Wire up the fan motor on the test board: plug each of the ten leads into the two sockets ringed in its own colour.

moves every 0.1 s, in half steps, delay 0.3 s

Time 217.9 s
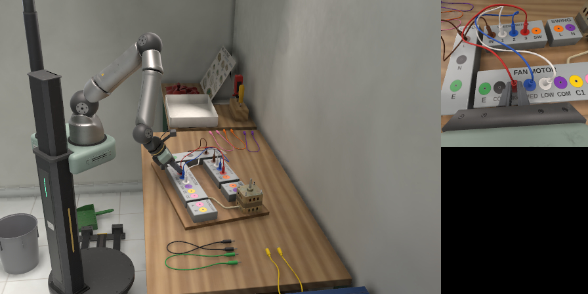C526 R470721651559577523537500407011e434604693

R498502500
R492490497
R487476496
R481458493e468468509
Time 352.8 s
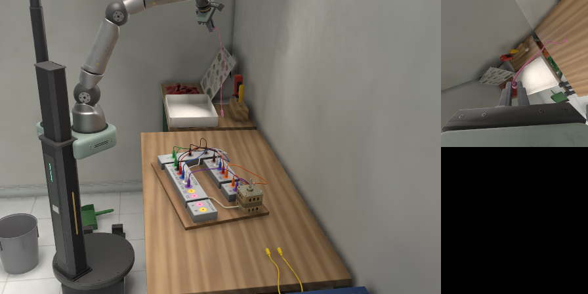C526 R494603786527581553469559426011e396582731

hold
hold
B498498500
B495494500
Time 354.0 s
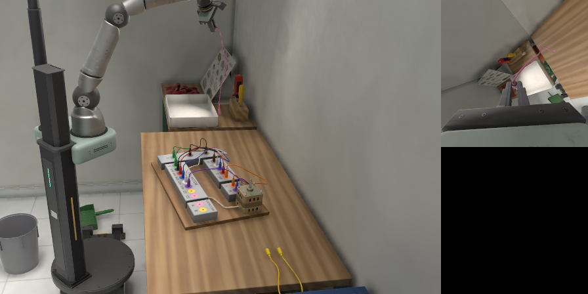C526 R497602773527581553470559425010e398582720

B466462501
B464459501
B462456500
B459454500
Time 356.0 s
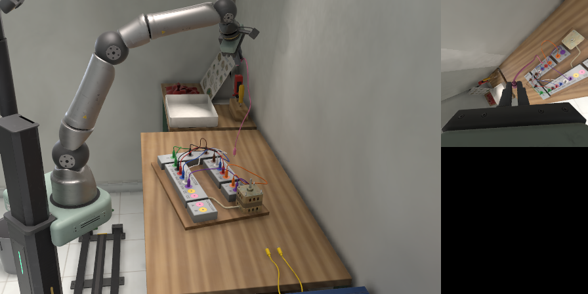C526 R522602635527581553470559425010e423582583

B463459500
B466462500
B469465500
B472469500
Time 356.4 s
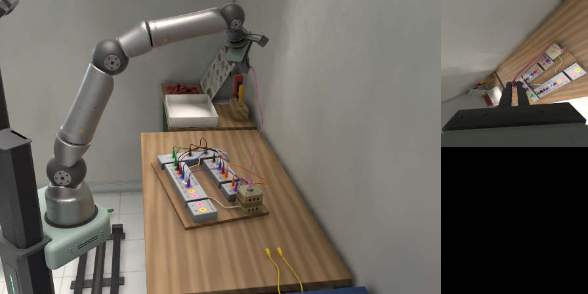C526 R526602609527581553470559425010e427582556

B475472500
B479476500
B482480500
B485483500
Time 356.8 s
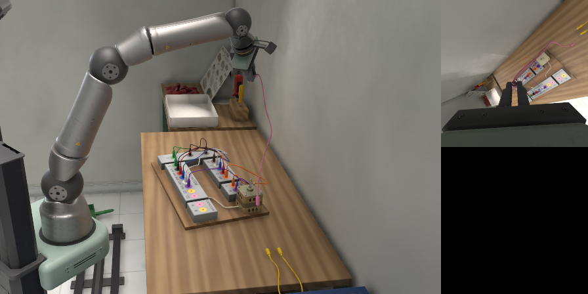C526 R530602589527581553470559425010e431582535

B488487501
B492491501
B496495500
hold
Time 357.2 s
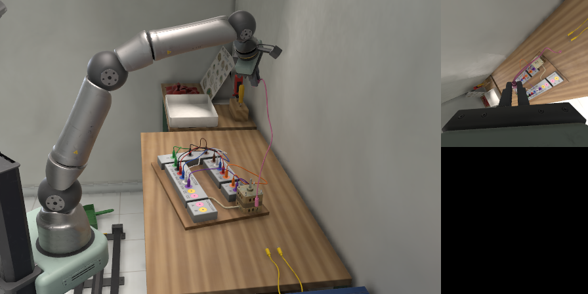C526 R532602577527581553470559425010e433582523

hold
hold
hold
hold
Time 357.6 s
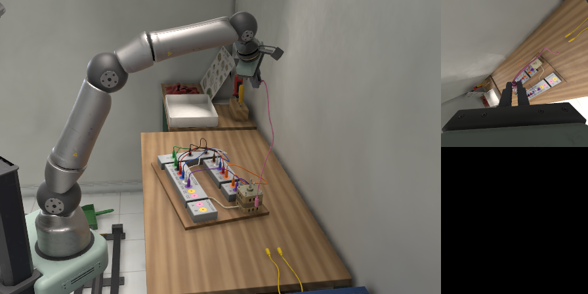C526 R532602575527581553470559425010e434582520

hold
R502500490498500498500
R502500480497498495500
R499502471494494491500
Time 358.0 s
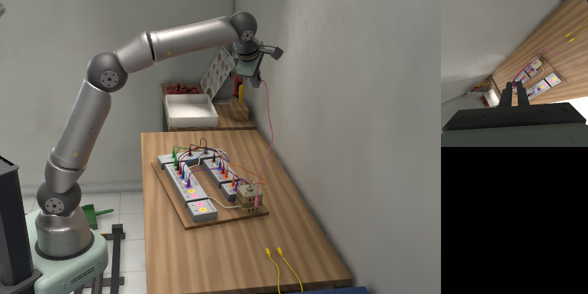C526 R532602575527581553470559425010e434582520

R499506463490492486500
R499508453487488483500
R498508445485486481500
R497510438484486479500
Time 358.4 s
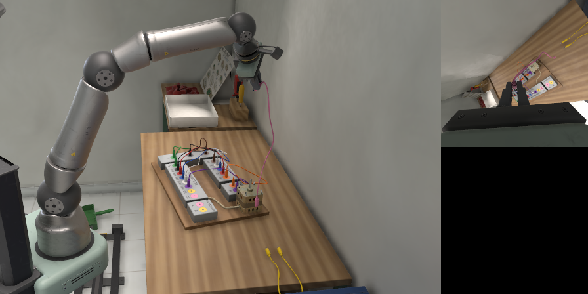C526 R533602570530581551476558422010e432581519

R494510434484486479500
R495510430481484480500
R497510430481484480500
R497510432481486480500
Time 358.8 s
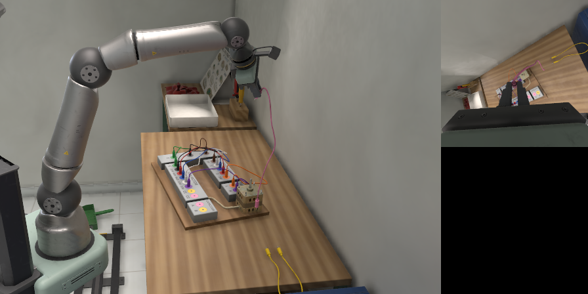C526 R532604558537581545493551414010e425578516

R495510432481486480500
R497514432479486482500
R498522436479486484500
R498542447479486484500
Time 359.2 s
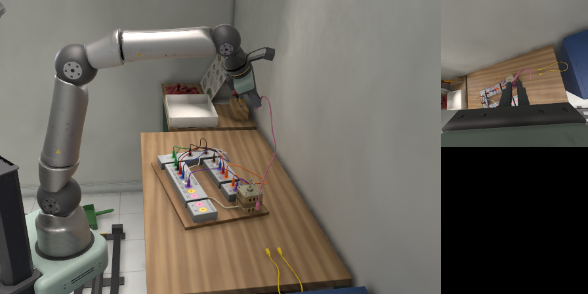C526 R531606542545581539510538408010e417576514

R498564455479486482500
R498588469479486484500
R498610479478488486500
R500622492482490488500
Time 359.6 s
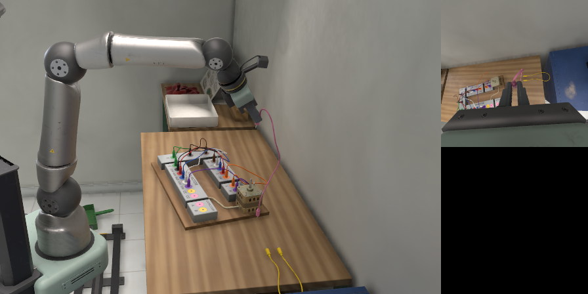C526 R531614529552580531525521405010e411575514

R496628501487492491500
R492628509491494494500
R488624518
R479614535498500498500
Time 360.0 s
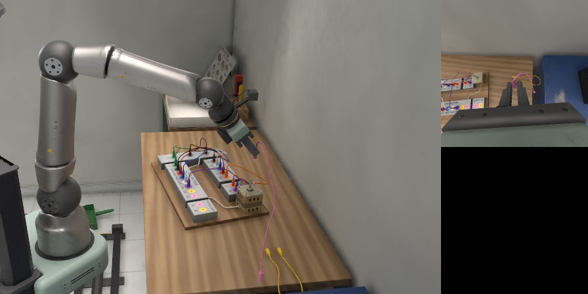C526 R530638526558578525535504406010e408575514

R472606550
R461594566
R455586579
R450574590
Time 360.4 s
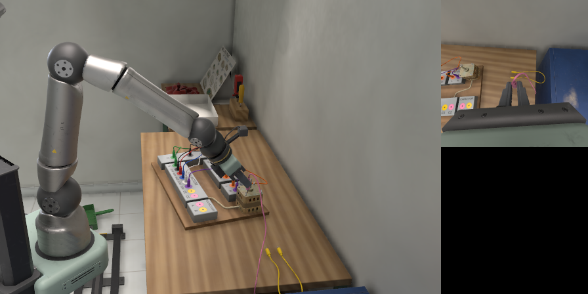C526 R527665531559577523536500407011e413576514

R445568595
R443560599
R442552603
R441544609
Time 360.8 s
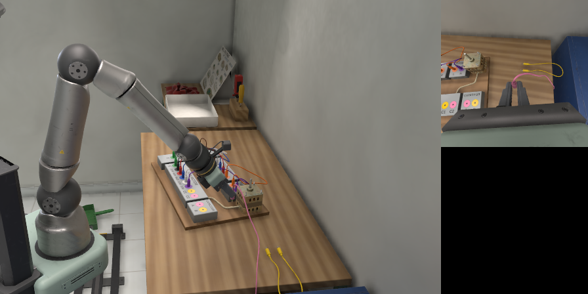C526 R517684550559577523536500407010e418577516

R441542607
R445550599
R450558590
R460560574500498500500
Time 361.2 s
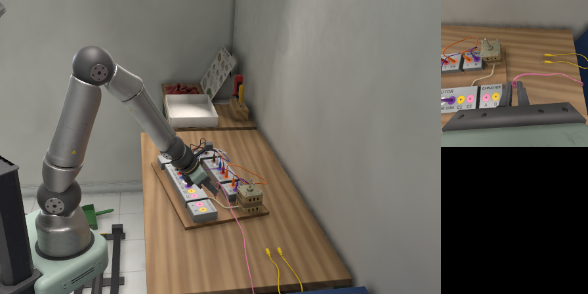C526 R503695573559577523536500407010e425579521

R470554553
R482542531
R491528517
R495514507
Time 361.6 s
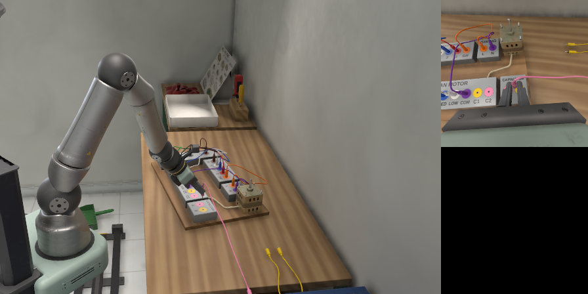C526 R493708591559577523537500407010e437585532

hold
R500500500
hold
hold
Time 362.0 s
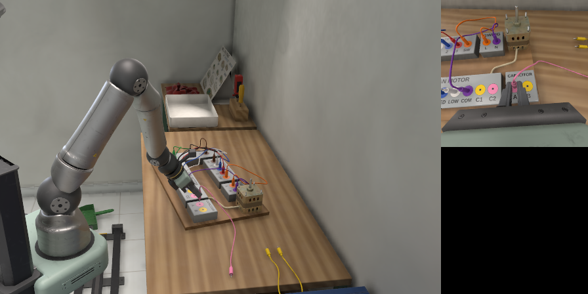C526 R491713594559577524537500407010e444590537

hold
hold
R502510502
R503520505
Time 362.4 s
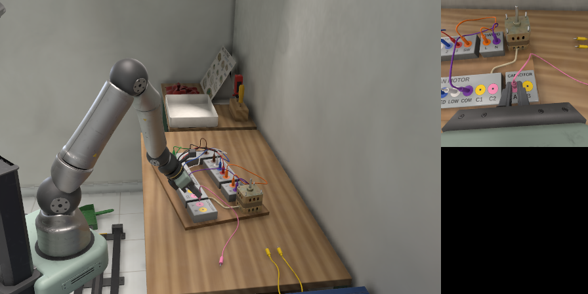C526 R491713594559577524537500407010e444590537

R503522505
R502518502
hold
R500504500
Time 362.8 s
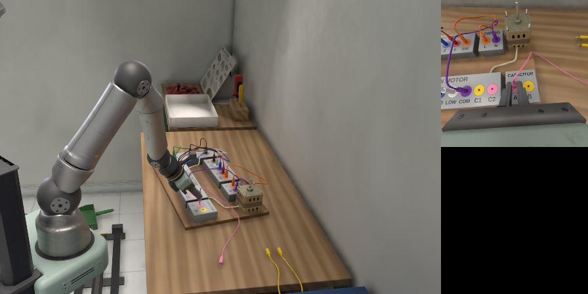C526 R492716595559577524537500407010e446591538

hold
hold
R500512500
R500522500
R500526500
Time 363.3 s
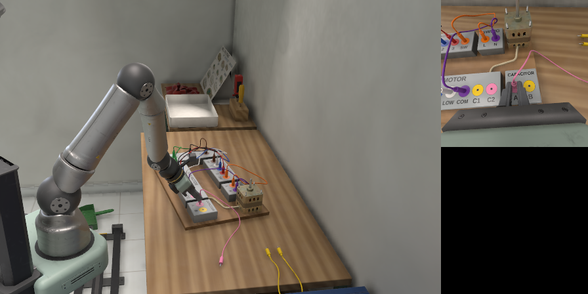C526 R492717595559577524537500407011e448593539

R500528500
R500524500
hold
R500508500
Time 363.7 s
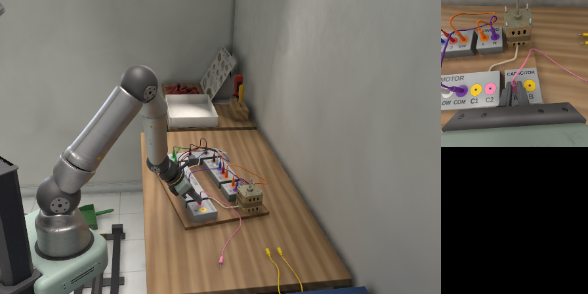C526 R492720595560576524537500407011e450595540

R500496500
R500494500
hold
hold
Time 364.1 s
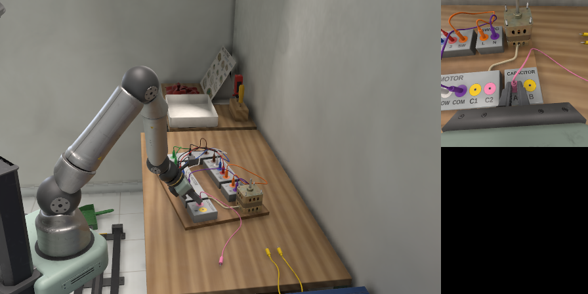C526 R492720595560576524537500407011e451595540

R500496500500500500512
R500500500
hold
R496500497
R491488496
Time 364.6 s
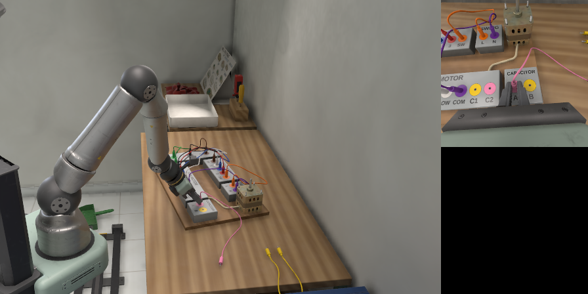C526 R492720595559577523537500407015e450595540

R487474495
R481454492
R478436490
R478422488502504500500
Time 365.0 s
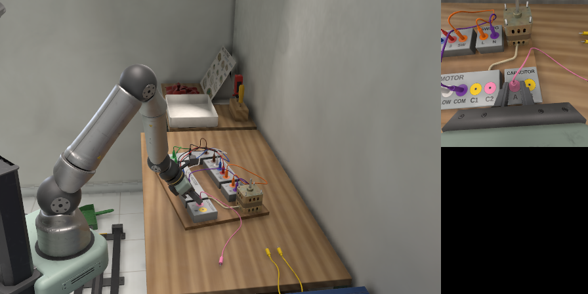C526 R491719595559577523537500407023e448593539

R484418487506510503500
R493430484509520508500
R501446482512532510500
R513470476518546512500
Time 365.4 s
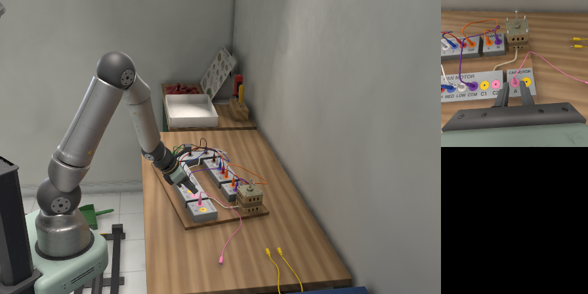C526 R487705593559577523536501407023e433584534

R516490470522554514500
R518502469524560515500
R518504469524564511500
R518506467523564508500e519504497
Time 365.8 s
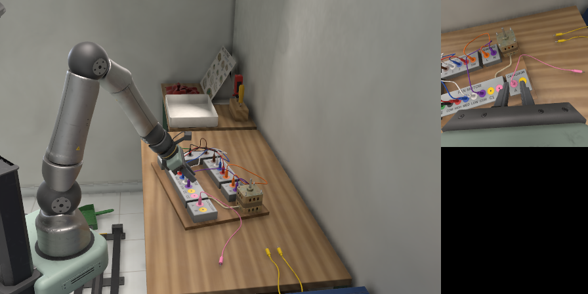C526 R487693588559579517512512402023e420578529

R518506467523564508500
R518506467523564506500
R516504468522564502503
R517504466522564500500
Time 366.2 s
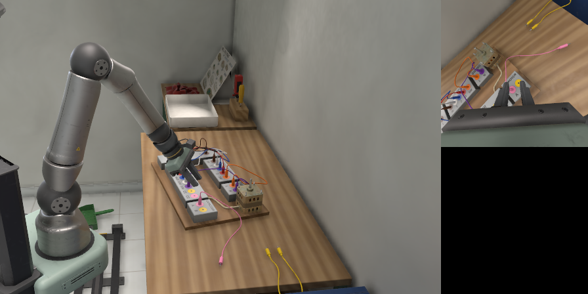C526 R490694581556583505465529411023e422579529

R518504467522564500500
R518506469521566498500
R518506469519566495500
R516508470520564494500
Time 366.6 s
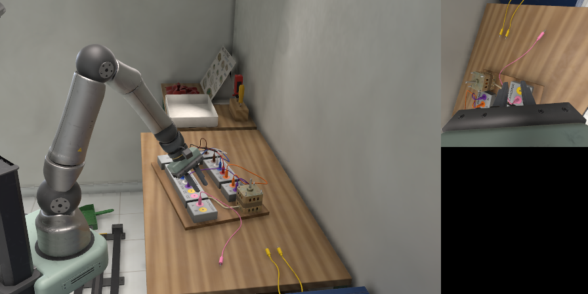C526 R494695575553584494430540440026e425580529

R514512470518566489500
R513516474519566487500
R513520474517566487500
R513522474515564485500
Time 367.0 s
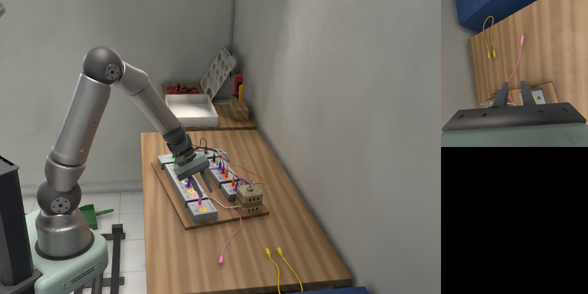C526 R498696567548585480413548494026e429581531

R513524476516564483500
R510522478516564481500
R511522476514564480500
R511524476512564478500
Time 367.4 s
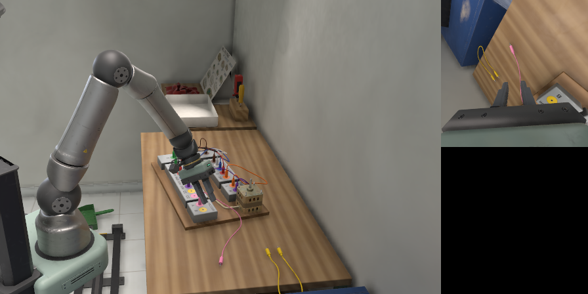C526 R501701561544584468428554543026e434584535

R511524476511564476500
R510522478511562474500
R513522476510562471503
R511522476508562469500
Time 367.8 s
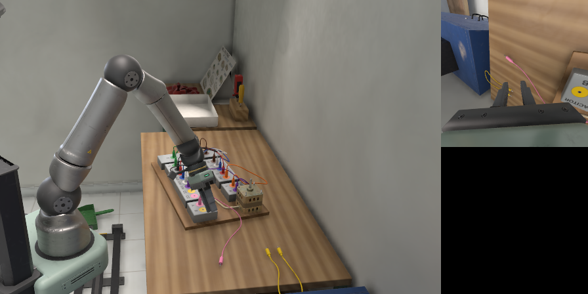C526 R504706555538582456467556576026e440589540

R510522478508560467500e526526523
R510522478507560465500
R513524476505560464500
R510522478505558464500
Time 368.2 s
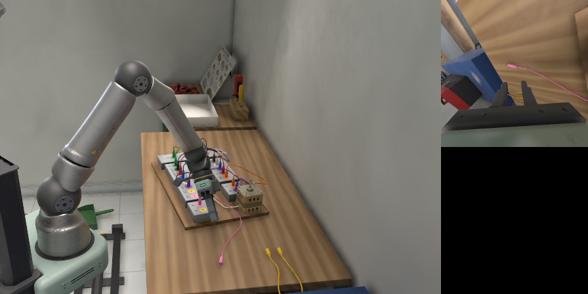C526 R506711550532578446519551584029e445594546

R510522478503556462500
R511522476502554460500
R510522480501552462500
R508518481500546465500
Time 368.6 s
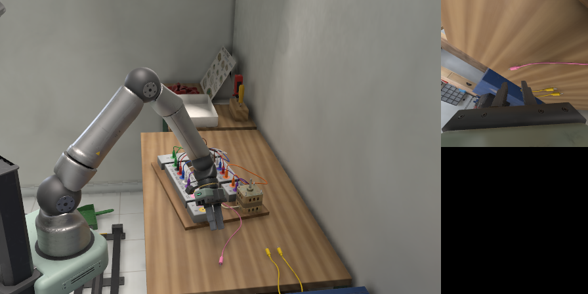C526 R509716545525573436566536566029e450600552

R507514485500536469500
R504510489498526477500
R503506493498516487500
R503502496499506494500
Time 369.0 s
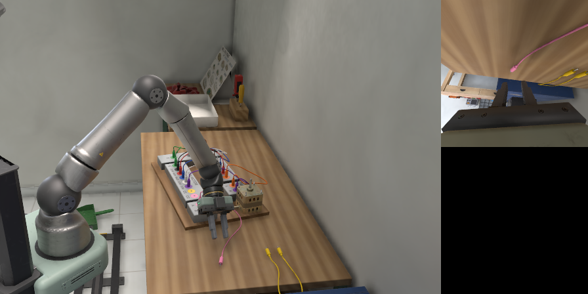C526 R511721540518567428593512534029e454607558

R500500500500502498500
hold
hold
R499510494
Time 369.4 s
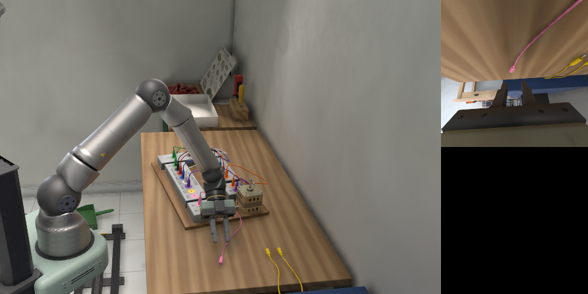C526 R512722538516564425598500521029e455610561

R500520488
R502536478
R501546472
R501548474
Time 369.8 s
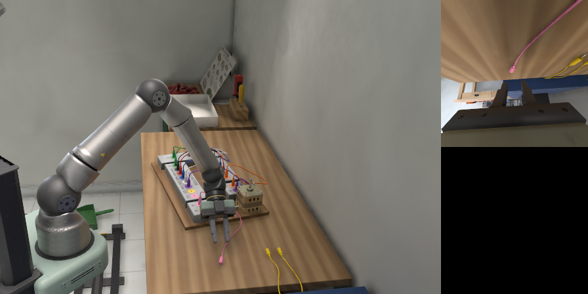C526 R512723538516565425598500521029e456611561

R502542480
R500528488
R501516494
R501512496
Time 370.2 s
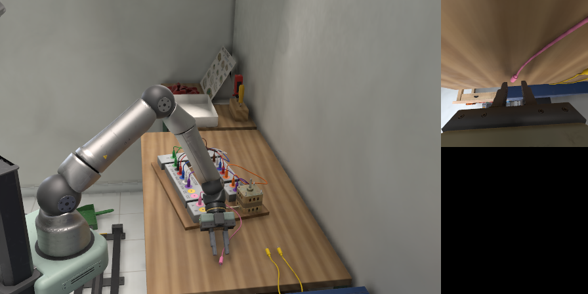C526 R512732533516564425598501521029e460616562

hold
hold
R501512496502500502471
hold
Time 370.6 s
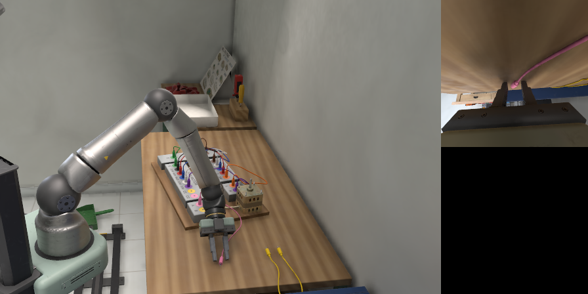C526 R512735532516564425598500521029e461618563

hold
hold
hold
hold
R497500495
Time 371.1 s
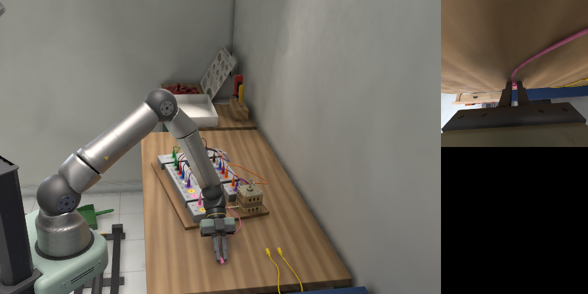C526 R513735532516564425598500521011e461618563

R497486495502498502500
R496466499501492506500
R496452509500486512500
R495448515500476522500
R494450521501464529500
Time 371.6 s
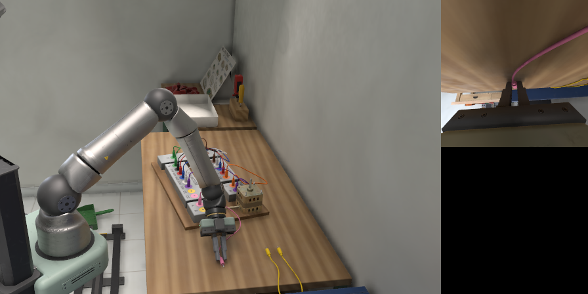C526 R512734531516565425598501522011e460617562

R493458527500454535500
R492468531499448538500
R492472531498446540500
R490472531496444540500
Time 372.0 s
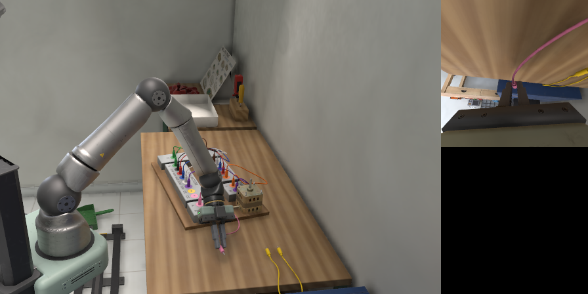C526 R511723534520568429591515540011e455607557

R490472533495442538500
R490472533495440536500
R490470533496440534500
R492470533494440531500
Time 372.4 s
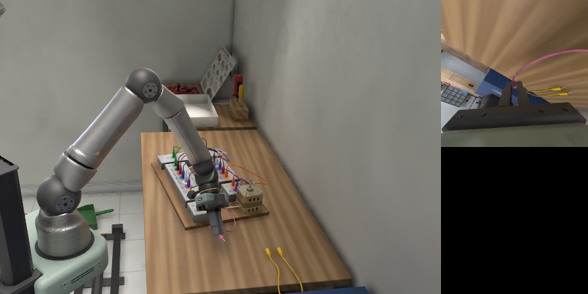C526 R509716541526573437559540571011e450599550

R492472533490438531500
R490472531489438528500
R490472531489438526500
R490472533489436524500
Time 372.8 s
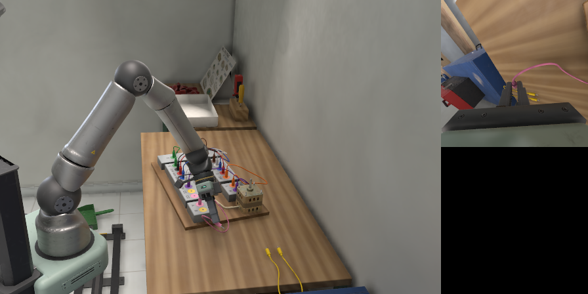C526 R507709549533579448509552585011e444592544

R490470533487436524500
R490470533486436522500
R490470533486436520500
R490470533484434517500
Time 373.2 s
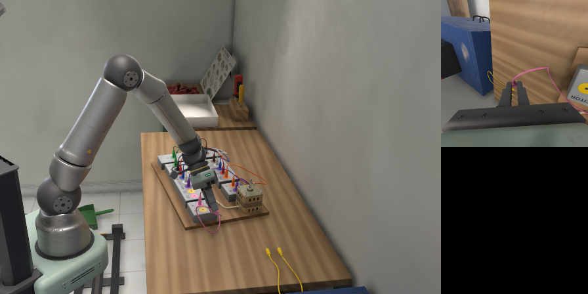C526 R505703556540582459459556572011e438587538

R490470533483434515500
R490472533483434513500
R490478533482434511500
R489482537480434508500
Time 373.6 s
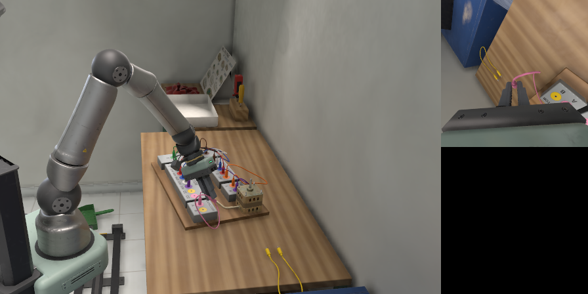C526 R502696563545584470423553535011e432583534

R489490539480434506500
R486498540480434506500
R486504542479434504500
R486508544478434500500
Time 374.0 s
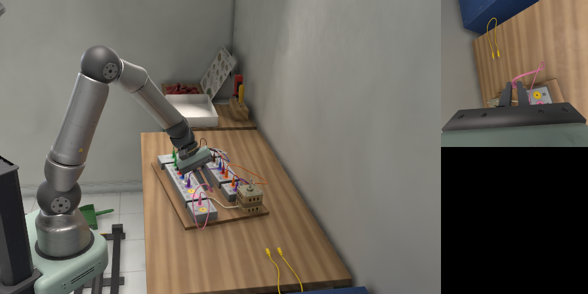C526 R500691569549585481413549491011e427580530

R484510542478434498500
R484510542478436496500
R486510544477436494500e510506502
R484512544475436493500
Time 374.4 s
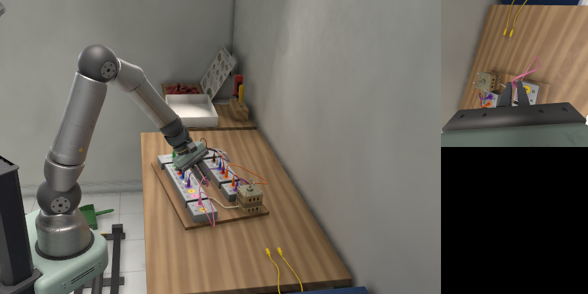C526 R497691580554584495433539437011e426580530

R484510542475438491500
R484510544476438487500
R484516544476440485500
R484522544478446488500
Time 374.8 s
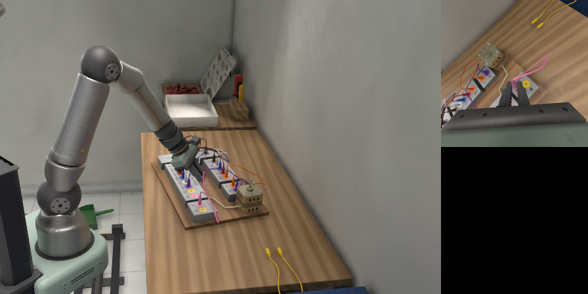C526 R493694589557582507474526407011e427581531

R484536544484458489500
R484552542488470490500
R485560536493482495500
R488560530496490497500
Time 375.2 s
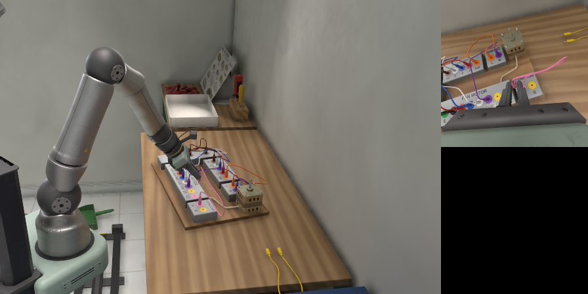C526 R490697599559579519520508402011e430582535

R492546519e541532528
R496530511
R497514504
hold
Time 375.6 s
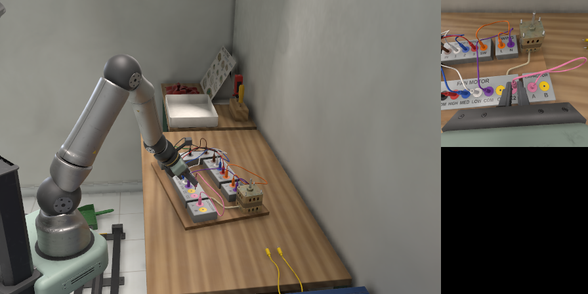C526 R486710607559577523536500407011e440590544

hold
hold
hold
R502510500
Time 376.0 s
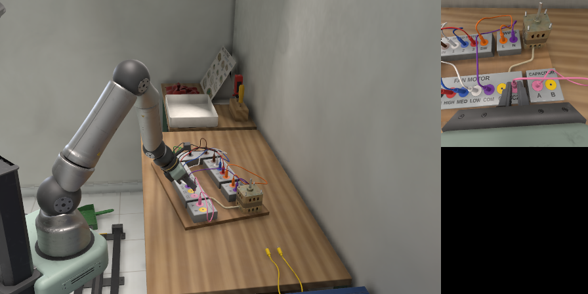C526 R486714609559577524537500407011e443593546

R502518502
R502520502
R500516500
R500510500
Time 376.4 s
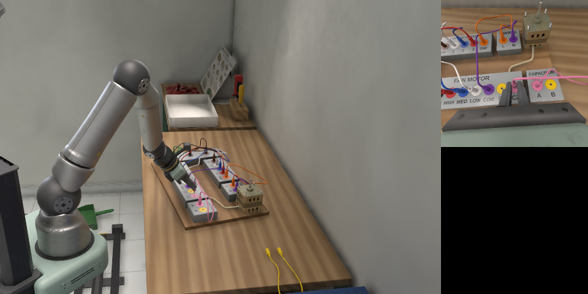C526 R486714609559577524536501407011e444593546

hold
hold
hold
R500510500
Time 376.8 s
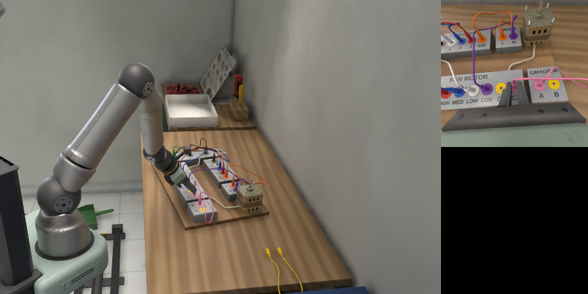C526 R486718609559577524536501407011e446595548

R500520500
R500524500
R500528500
R500522500
R500520500
